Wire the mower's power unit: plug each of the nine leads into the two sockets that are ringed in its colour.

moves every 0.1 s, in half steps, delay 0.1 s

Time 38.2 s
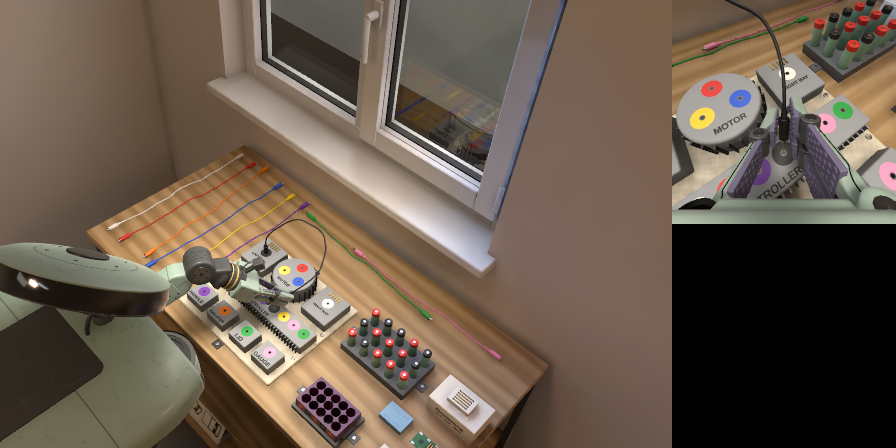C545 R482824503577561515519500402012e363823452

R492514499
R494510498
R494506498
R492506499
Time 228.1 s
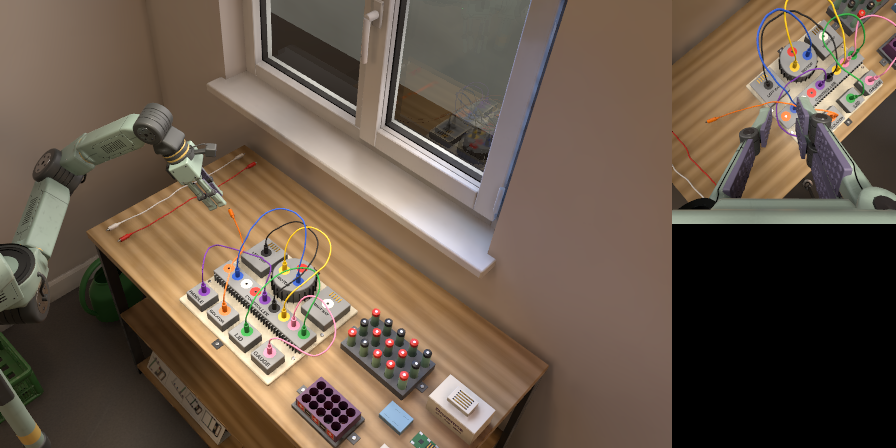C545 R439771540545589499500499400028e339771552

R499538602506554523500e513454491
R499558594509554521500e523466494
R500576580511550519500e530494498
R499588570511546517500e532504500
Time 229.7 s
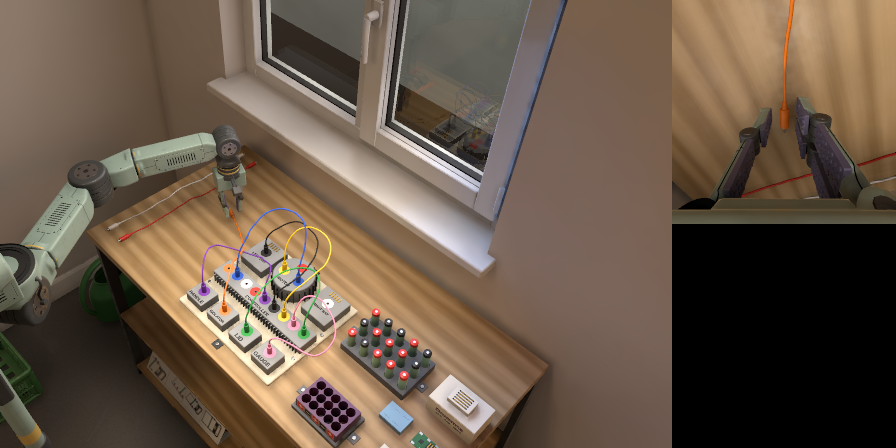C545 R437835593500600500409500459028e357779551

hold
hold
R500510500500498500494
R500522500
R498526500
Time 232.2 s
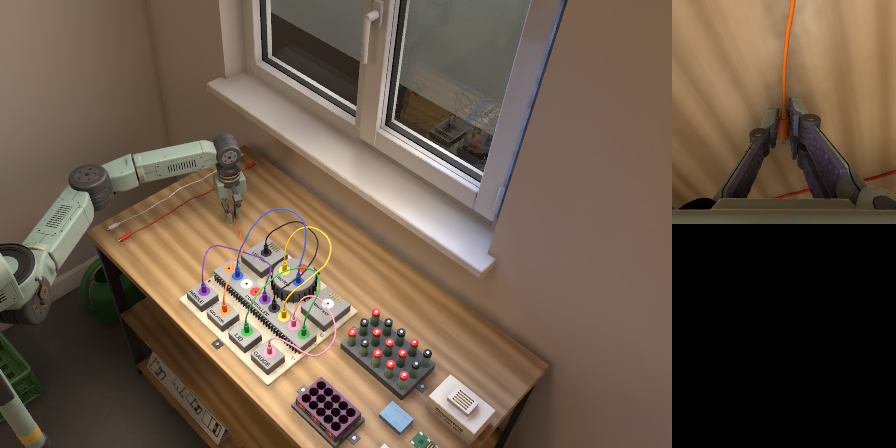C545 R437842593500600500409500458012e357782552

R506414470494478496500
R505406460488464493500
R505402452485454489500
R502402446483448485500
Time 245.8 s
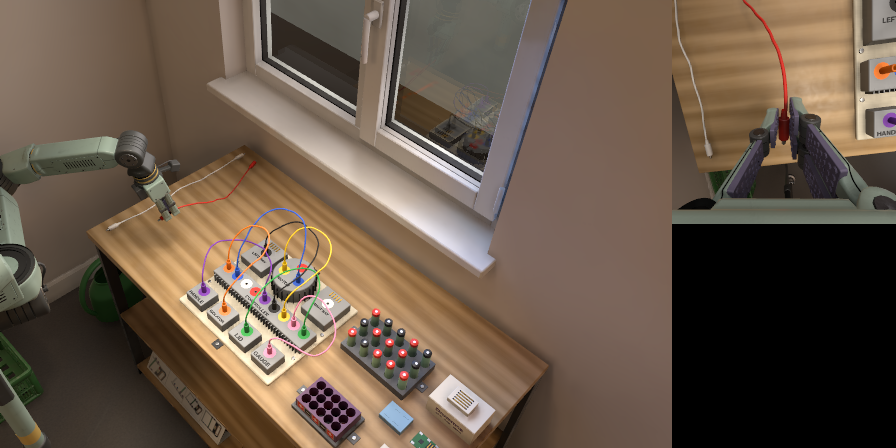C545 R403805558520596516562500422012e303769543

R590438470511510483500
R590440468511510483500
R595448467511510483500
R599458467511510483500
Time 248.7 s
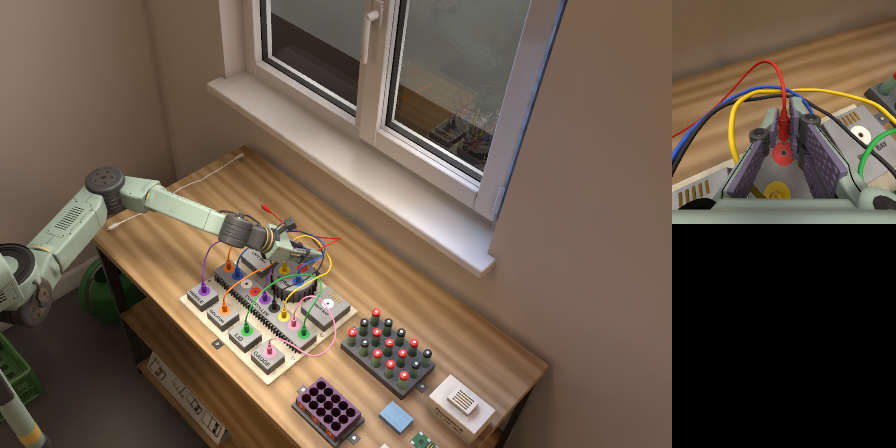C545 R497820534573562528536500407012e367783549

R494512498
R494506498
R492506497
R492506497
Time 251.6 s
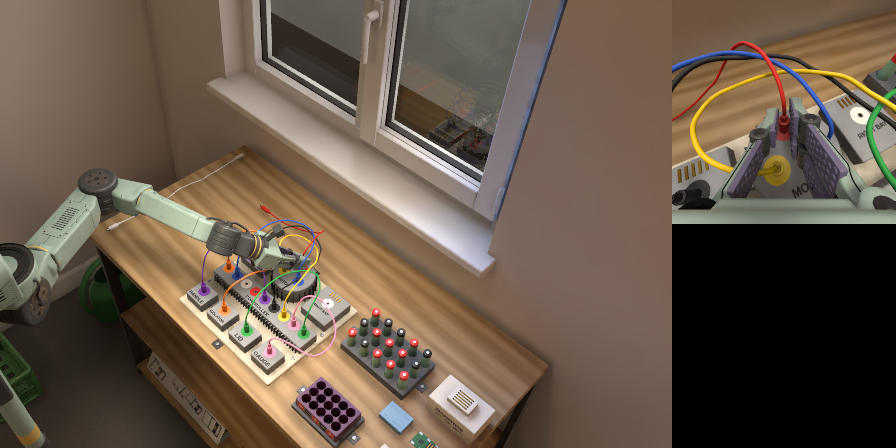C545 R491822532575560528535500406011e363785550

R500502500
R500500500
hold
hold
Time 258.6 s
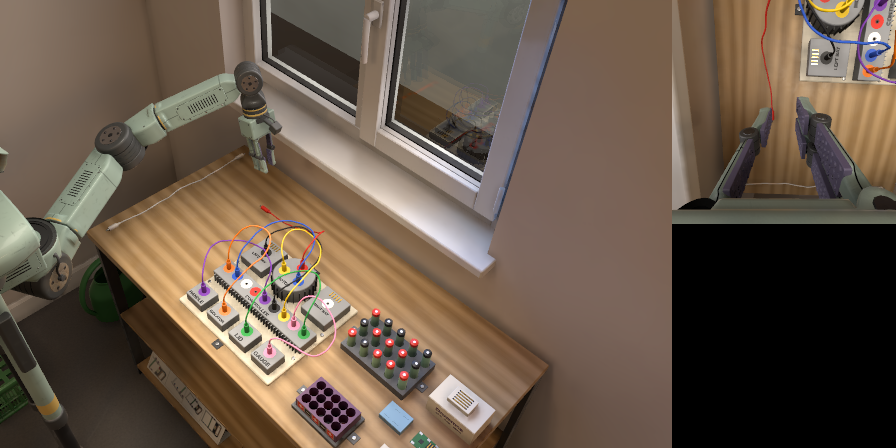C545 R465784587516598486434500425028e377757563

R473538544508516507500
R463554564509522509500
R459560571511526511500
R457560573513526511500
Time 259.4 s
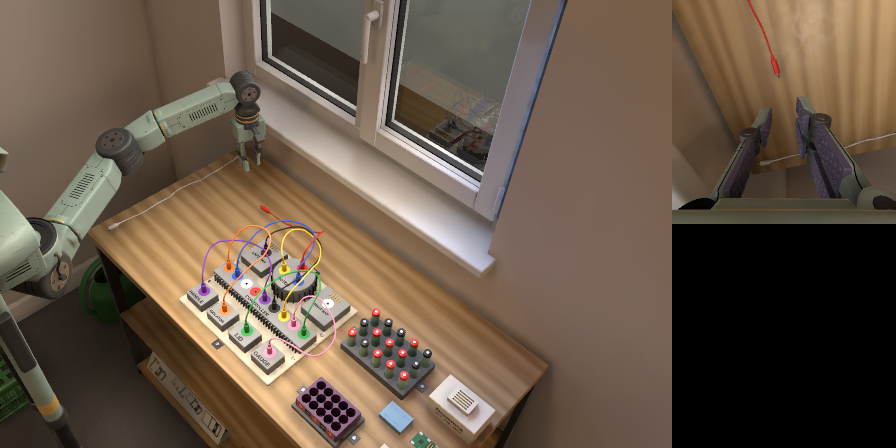C545 R450805611501600498414500450028e375764566

R495506510504504500500
hold
hold
R513518487500490500500
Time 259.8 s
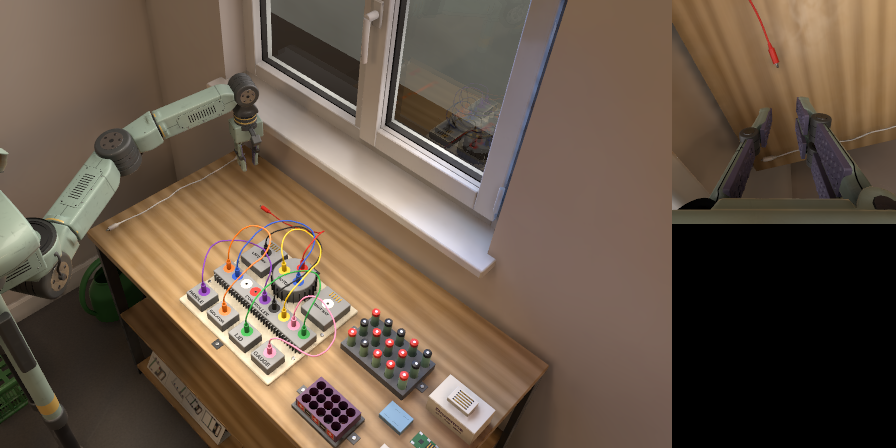C545 R449806613500600500412500452028e374765566

R528538472500482500500
R541552463500476500500
R545560459500470500500
R547566455500466500500
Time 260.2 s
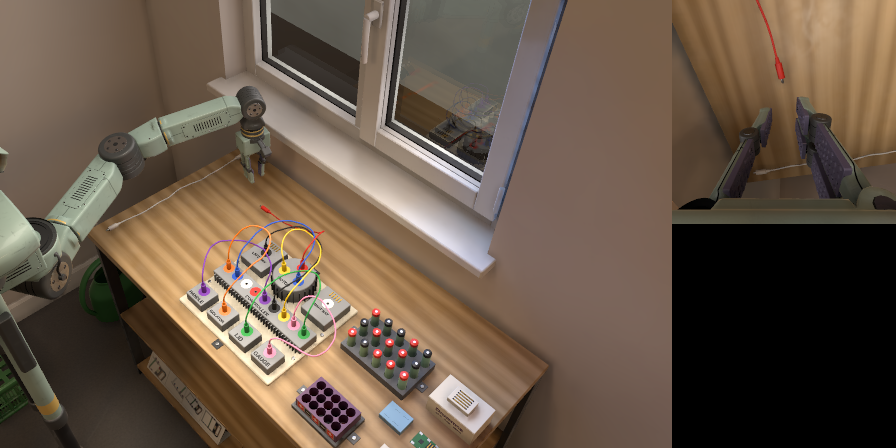C545 R455815607500600500420500440028e375768566

R541566459500470500500
R530564470500478500500
R517558485500486500500
R508550495
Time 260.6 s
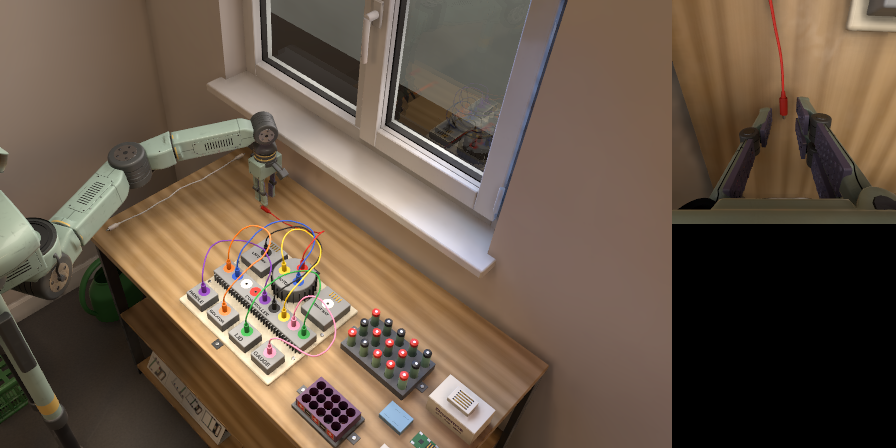C545 R463829600499600500433500425028e379775566

R502534498
R500518498
hold
R500500500
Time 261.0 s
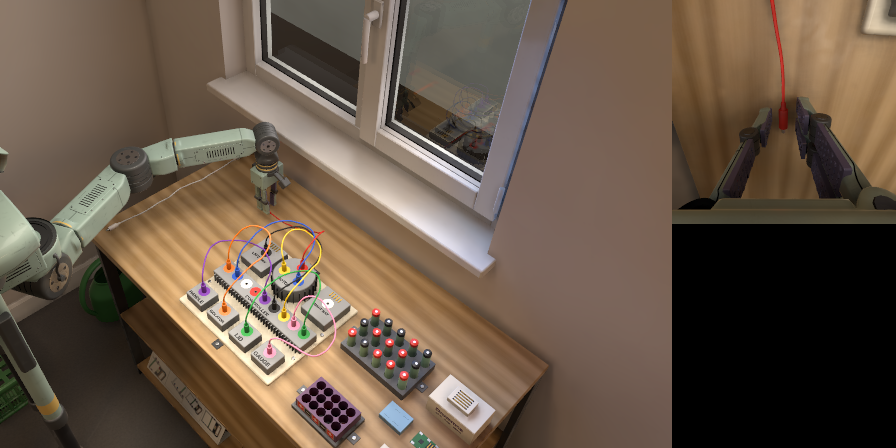C545 R464836599500600500434500425028e380779566

hold
R500500500500500500494
R500510502
R500520502
R500524500
R500522500
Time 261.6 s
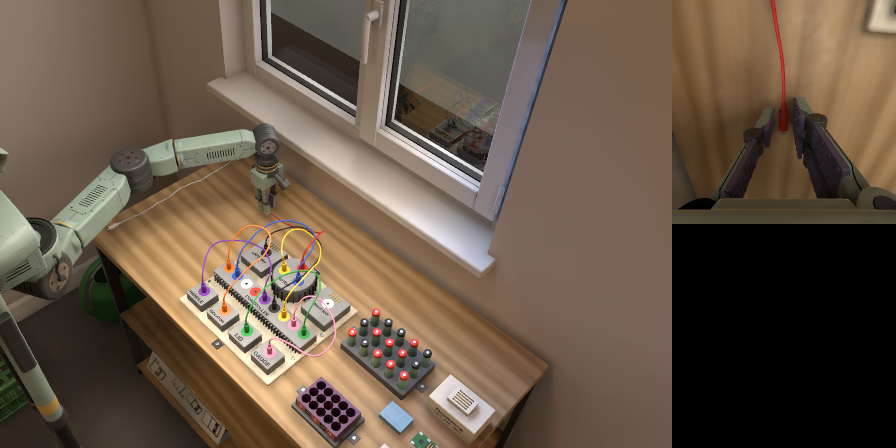C545 R464838599500600500434500424022e380780566

R500518500
R500512500500498500500
hold
hold
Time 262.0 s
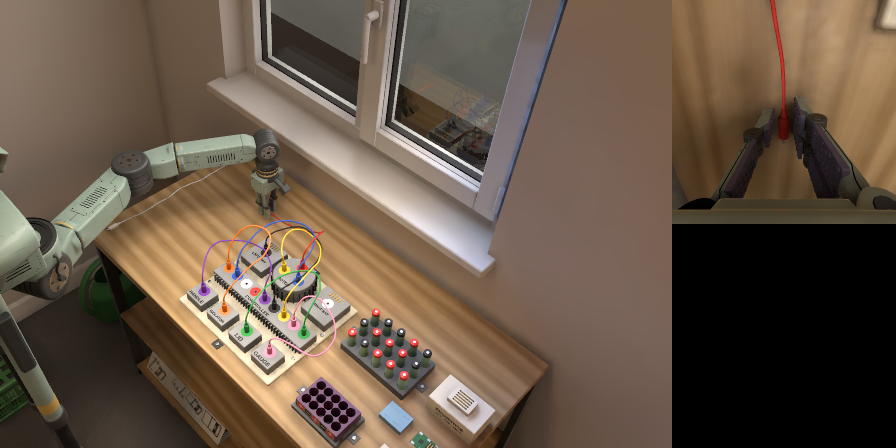C545 R464842599500600500435500424022e380782566

hold
R500500500500500500488
hold
hold
hold
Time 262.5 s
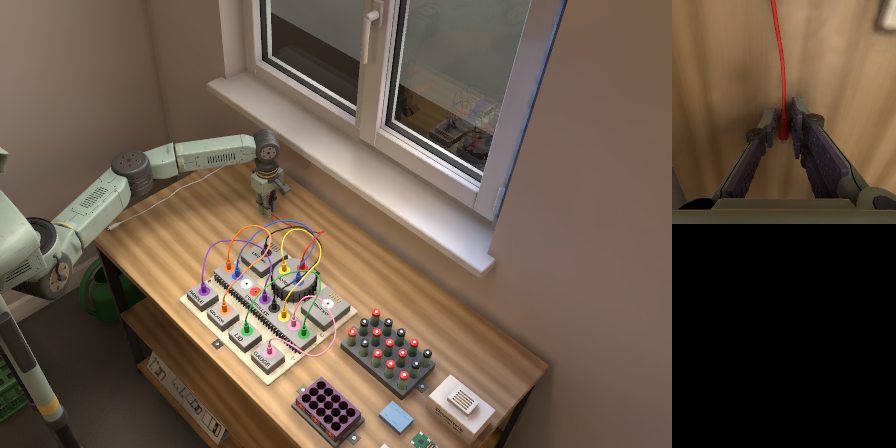C545 R464842599500600500435500424014e380782566

hold
hold
R502466494500498498500
R507430488498496498500
R506400478496490496500
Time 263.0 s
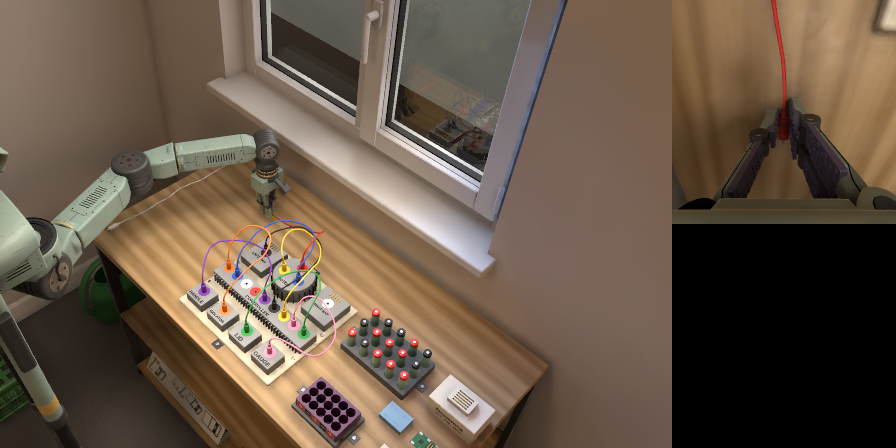C545 R464839599500600500435500424012e379780566

R504390472494484494500
R500388468493480489500
R498388466491476489500
R497384464491474489500
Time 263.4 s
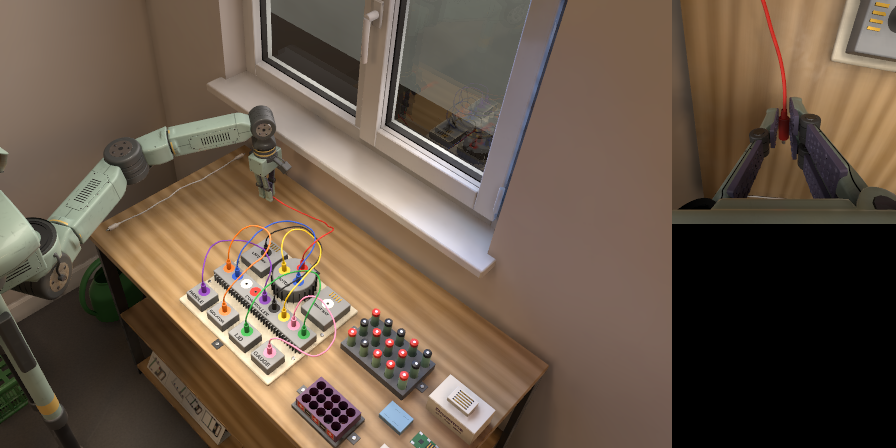C545 R465816593505600497444501417012e377770566

R497384462493474487500
R497386462495476488500
R497388460493474487500e480462495
R496396448493470483500e470466498
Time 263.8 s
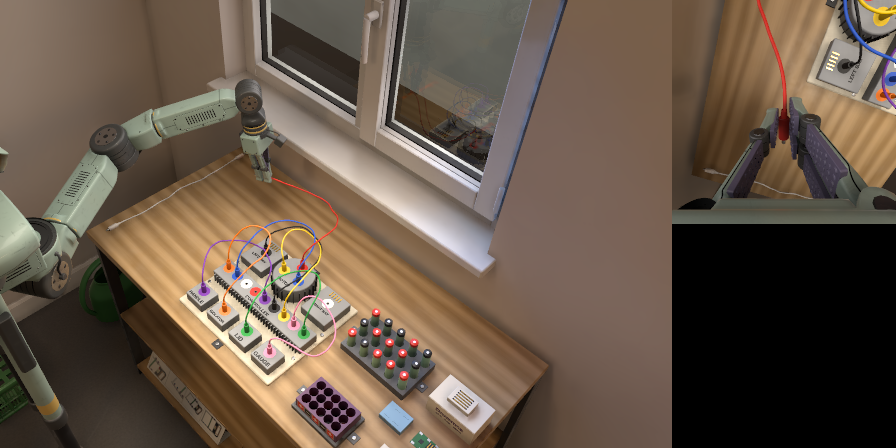C545 R464792585515599494461501408012e372759566

R495410433493464479500
R492438413496458478500
R489464395496452476500
R490488387498450474500
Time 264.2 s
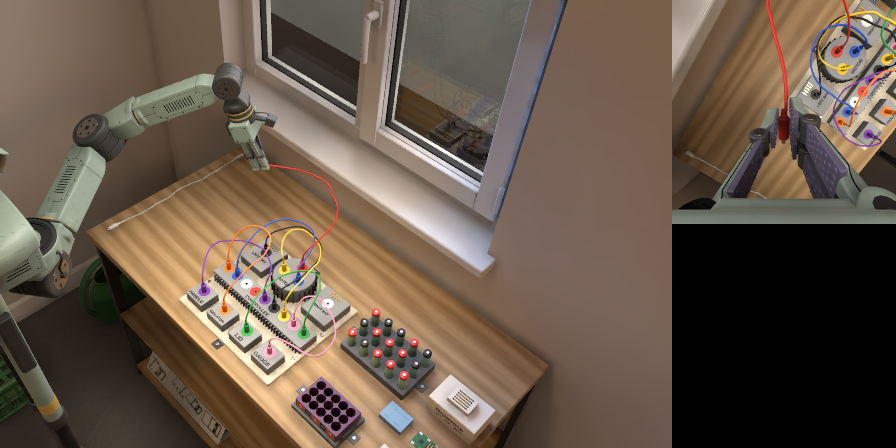C545 R462772568533594498491501400012e358752566

R490498385500452472500
R490502381502452472500e472492500
R490502383504452474500e504494498
R492504381508450474500e544498495
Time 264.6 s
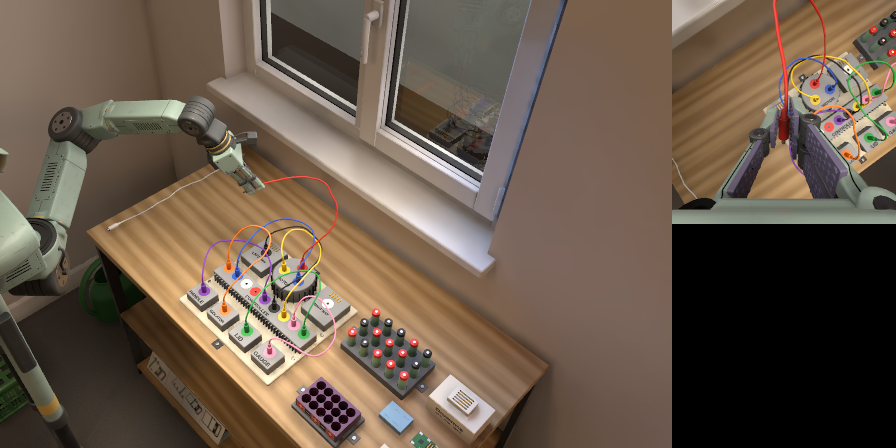C545 R460771546548587513523501403012e351749566

R492510383510450475500e575490485
R492530389512450475500e588466468
R493558403514452479500e607470459
R495586431511460483500e609492460
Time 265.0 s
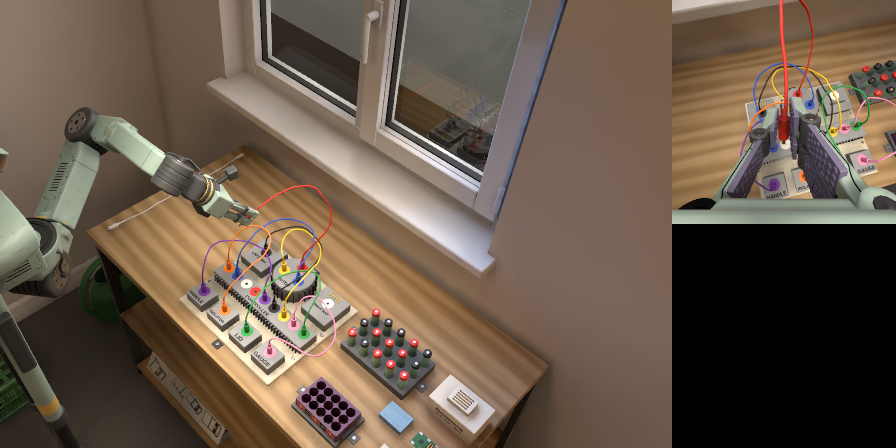C545 R459774521554575538556501417012e364745562

R497608458509468487500e595504463
R498616476509474491500e585510464
R499618480509478493500
R503618490504484494500
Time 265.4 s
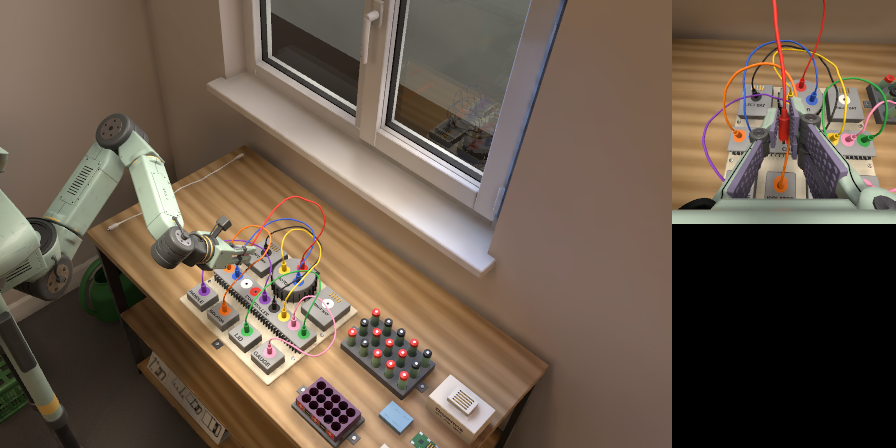C545 R458796510550565558576500435012e385745554

R506616502502490498500
R520590525500496500500
R533560544
R533532548
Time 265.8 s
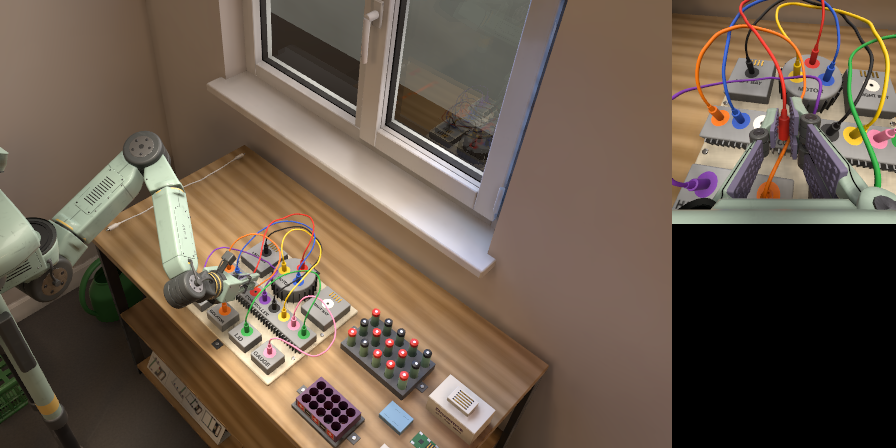C545 R460819511546561564581500442012e397754551

R525512538
R515502521
hold
hold
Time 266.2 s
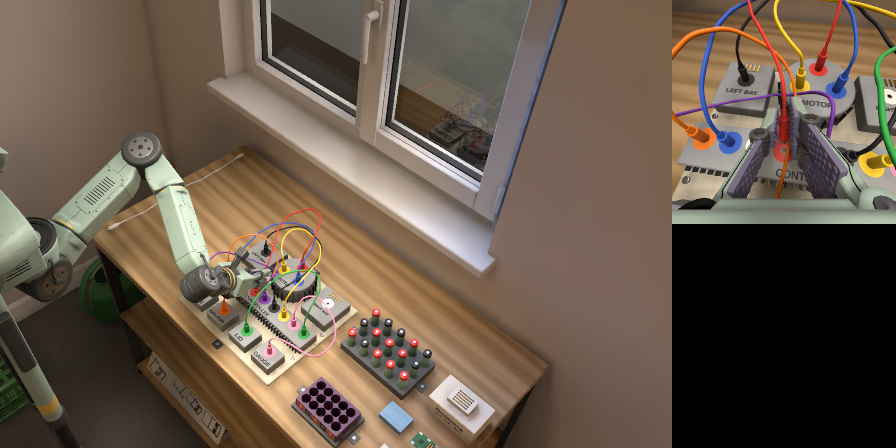C545 R465824519546562564581500441012e394756554

hold
R500508498
R500516496
R498516494
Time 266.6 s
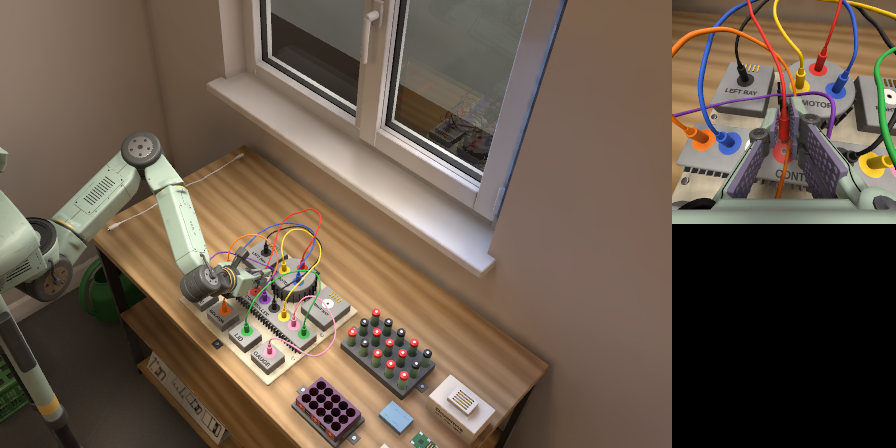C545 R466825519546562564581500441012e395757554

R496510494
R496504494
R496504494
R494504494
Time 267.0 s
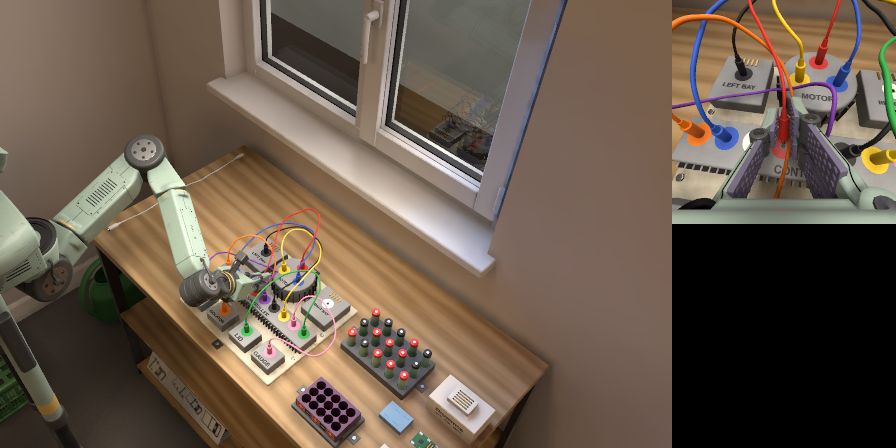C545 R465826518546561564581500441012e396758553

R494500494
R493498491
R491498487
R491498487
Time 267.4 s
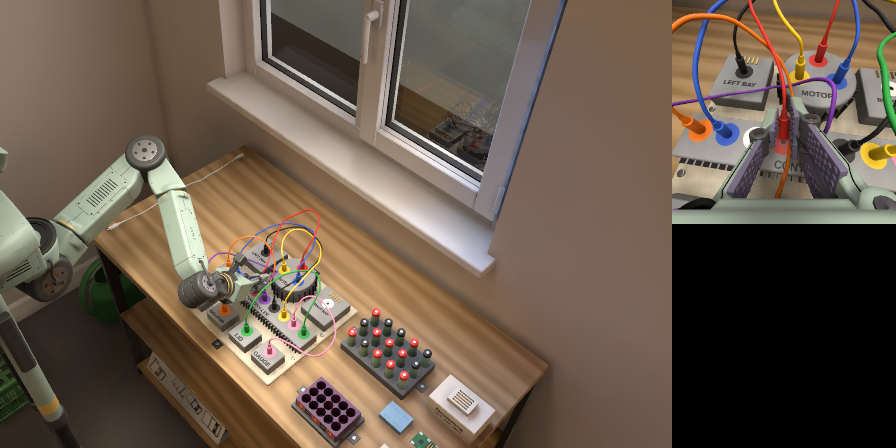C545 R464826517546561564581500441012e397758553

R489500485500500502497
R489502487
R491502487
R495502492
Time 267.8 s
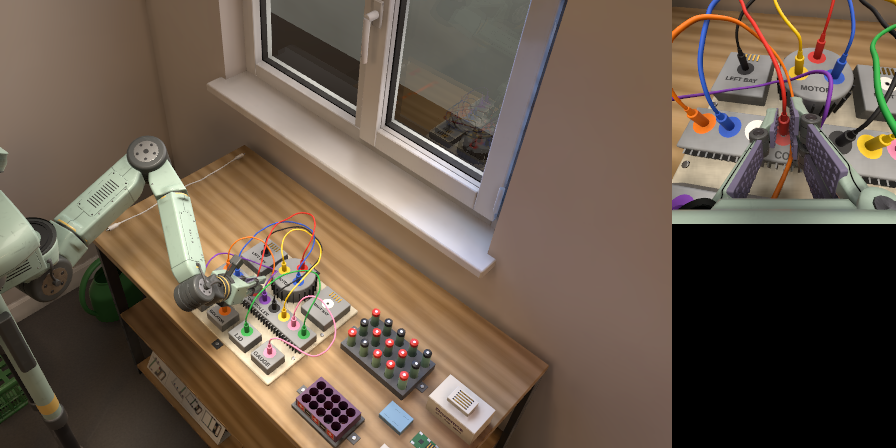C545 R462826514546561564581500441012e398758552

hold
R498502498
hold
hold
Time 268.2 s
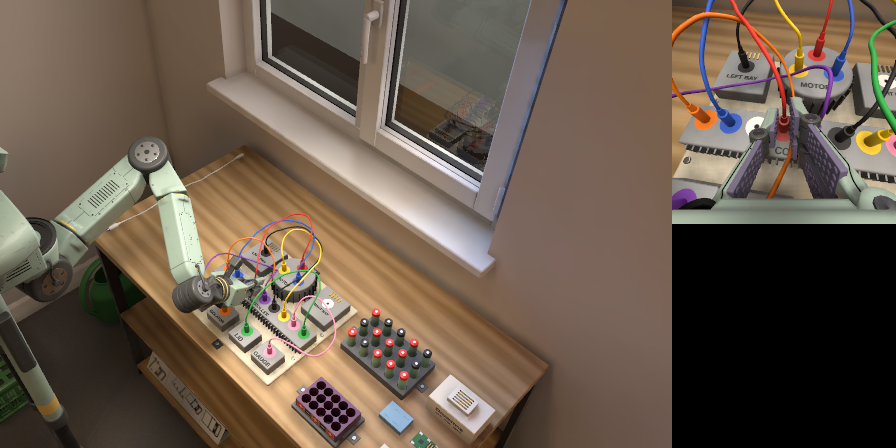C545 R462826514546561565581500442012e398758552

hold
R498502498498500500494
R498502498498500500494
R500502498498500502494
hold
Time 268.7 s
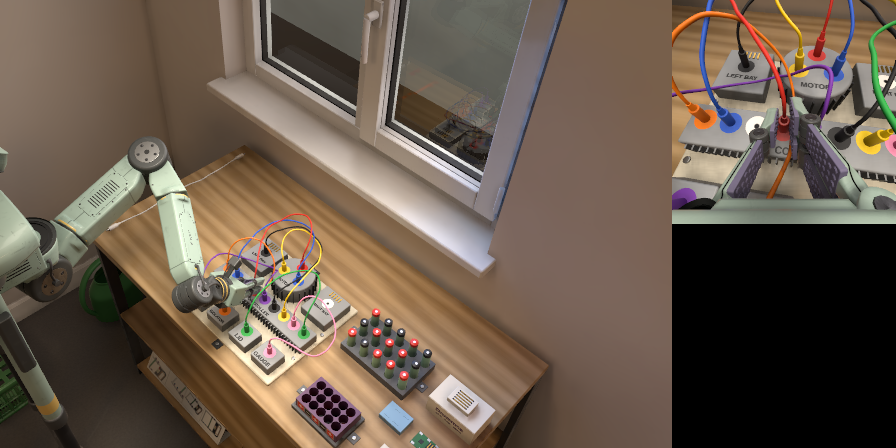C545 R462826514546561564581500442012e398758552

hold
hold
R498504498
R498508498
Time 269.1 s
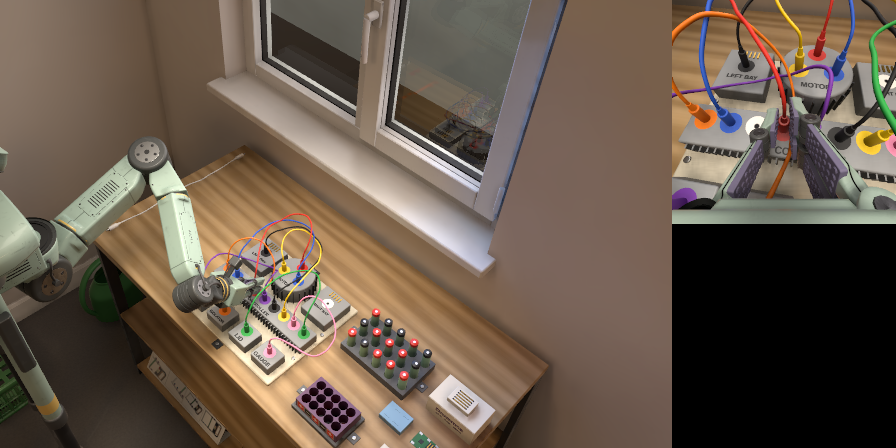C545 R462826514546561564581500442011e398758552

R498512498
R500514498
R500516498
R500518498
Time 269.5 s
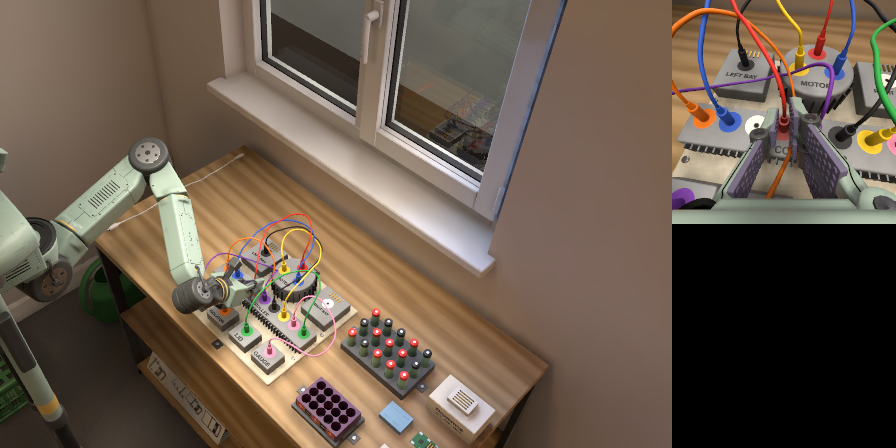C545 R462827514546561565581500442011e399759551

R498516498
R498516498498502502500
R500510498
R500504498
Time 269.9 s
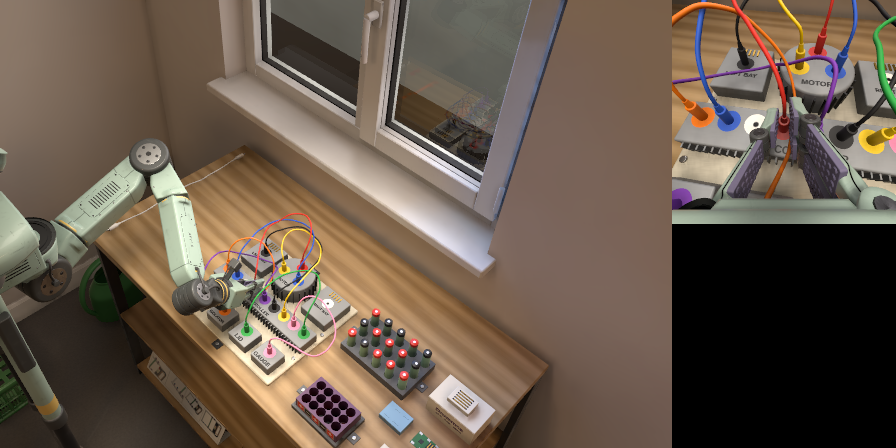C545 R462827514547560565581500442011e399759551

R500500498
R498498498
hold
hold
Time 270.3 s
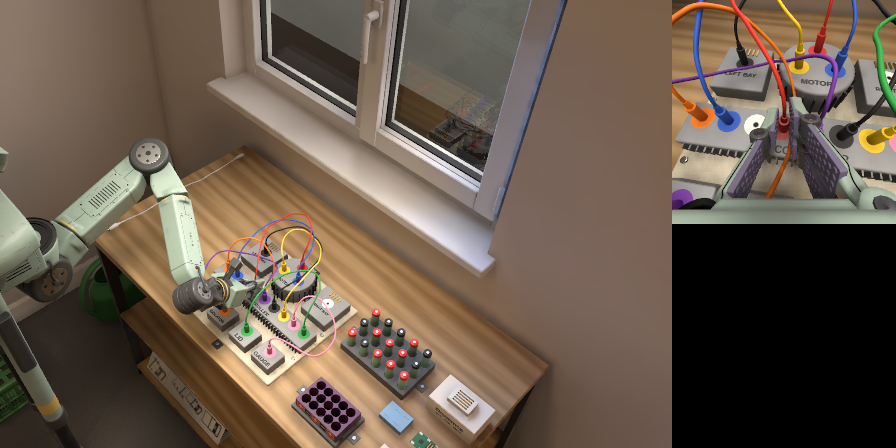C545 R462827514546561564581500441011e399759552

R500500500500500500500
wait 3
R500498498500500500511
R498498498
hold
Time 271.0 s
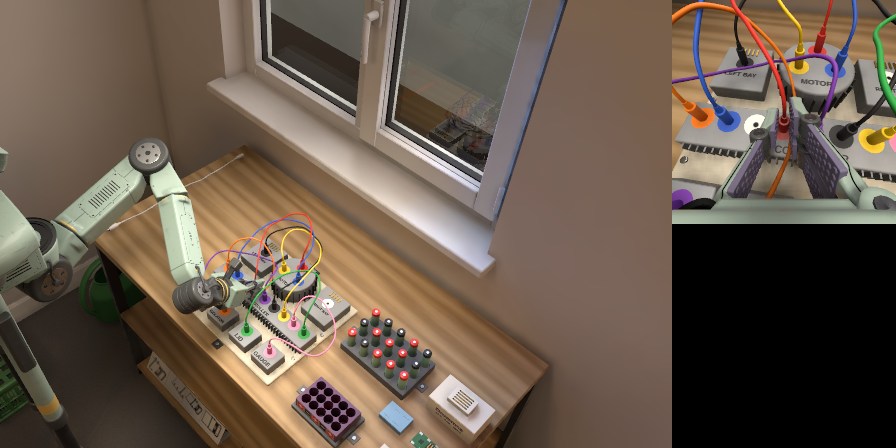C545 R462827514546561564581500441013e399759552

hold
hold
hold
hold
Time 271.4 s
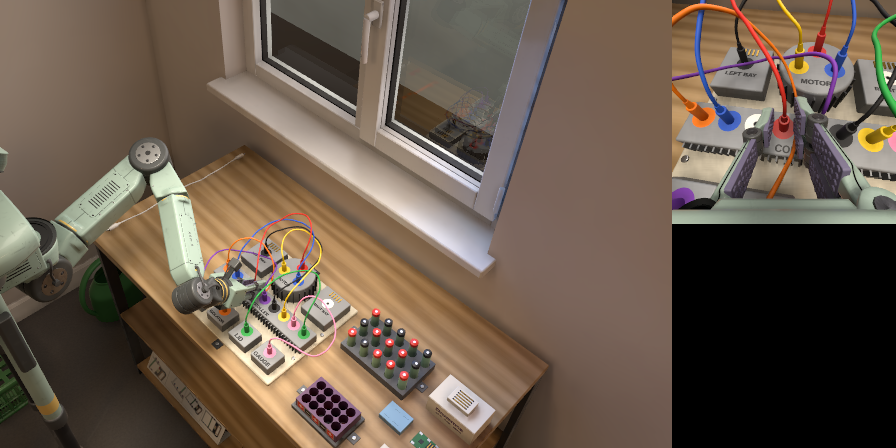C545 R462827513546561564581500441023e399759552

hold
hold
hold
R487474483500500500505
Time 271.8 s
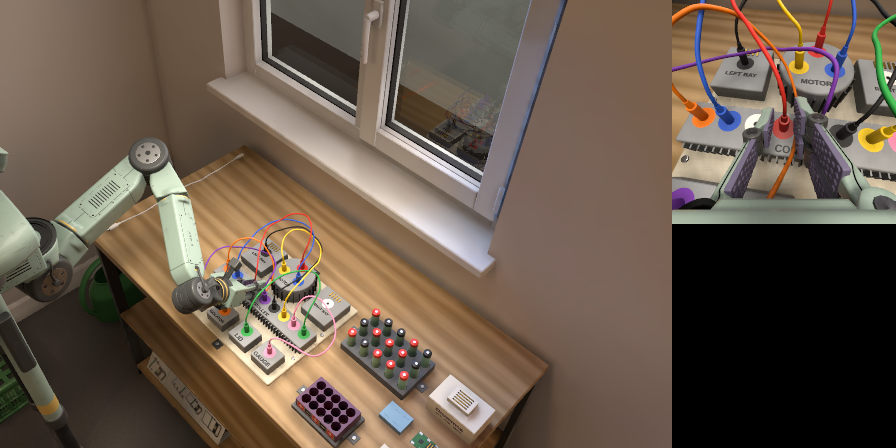C545 R462827513546561564581500441023e399759552

R472446466500500502500
R467416464498500504500
R468400476494500504500
R472388492492502505500
